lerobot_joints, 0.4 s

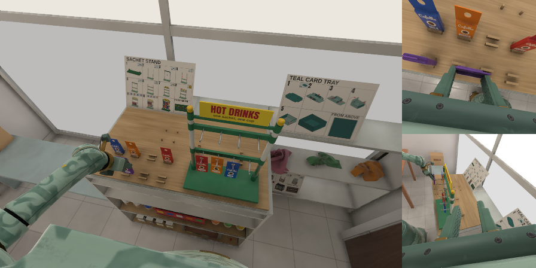R joints 43 73 -20 86 -75 92 69, 459 -383 585, 38 84 -40, 90 -22 39, 31. L joints -4 41 -12 92 51 -62 30, 400 411 118, 45 0 -90, 1 -100 0, 47. Torso joints 600. Base. Head 12 50. Camera 89 16 774, 63 13 -76, 21 -98 0
{"right_j1.pos": 42.8, "right_j2.pos": 73.2, "right_j3.pos": -19.9, "right_j4.pos": 85.9, "right_j5.pos": -74.7, "right_j6.pos": 91.9, "right_j7.pos": 69.1, "right_grip.pos": 29, "left_j1.pos": -4.5, "left_j2.pos": 41.3, "left_j3.pos": -11.9, "left_j4.pos": 92.1, "left_j5.pos": 50.5, "left_j6.pos": -62.0, "left_j7.pos": 30.0, "left_grip.pos": 43, "t1.pos": 599.8, "forward.pos": 0.0, "left.pos": 0.0, "turn_left.pos": 0.0, "pan.pos": 12.0, "tilt.pos": 49.9}

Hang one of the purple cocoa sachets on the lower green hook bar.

{"right_j1.pos": 42.8, "right_j2.pos": 73.2, "right_j3.pos": -19.9, "right_j4.pos": 85.9, "right_j5.pos": -74.7, "right_j6.pos": 91.9, "right_j7.pos": 69.1, "right_grip.pos": 29, "left_j1.pos": 5.5, "left_j2.pos": 33.0, "left_j3.pos": -20.0, "left_j4.pos": 100.3, "left_j5.pos": 56.9, "left_j6.pos": -96.9, "left_j7.pos": 53.5, "left_grip.pos": 38, "t1.pos": 599.8, "forward.pos": -0.1, "left.pos": 0.0, "turn_left.pos": 0.0, "pan.pos": 11.9, "tilt.pos": 49.9}
